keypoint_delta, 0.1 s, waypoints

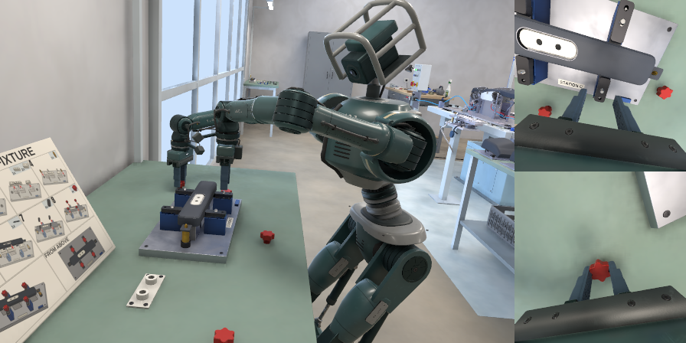R -243 457 1384, 0 100 0, -30 0 -95, 30. L -69 369 1143, 0 100 0, 3 0 100, 49. Base. Camera 482, 2 28 96, 100 -7 0

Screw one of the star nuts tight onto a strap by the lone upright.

R505437478490500471512500528 L552498441472500495526500505 B500500500
